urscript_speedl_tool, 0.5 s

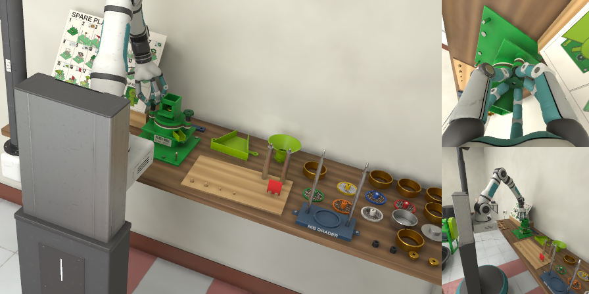R -121 968 1798, 29 95 -13, 67 -11 73, 28, tips 0 -23 146, 19 -12 146, 16 13 145, -8 21 144, -23 -3 144. Base. Camera 1119, 7 53 84, 99 -13 0

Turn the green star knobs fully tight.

speedl(in_tool([0.000, 0.001, 0.000, 0.13, -0.05, 0.55]), a=5)
rq_move(237)
set_thumb([0.000, 0.000, 0.000])
set_index([0.009, 0.013, 0.003])
set_middle([-0.008, 0.009, 0.003])
set_ring([-0.011, -0.008, 0.002])
set_little([0.006, -0.022, -0.001])
set_base([0.000, 0.000, 0.000])
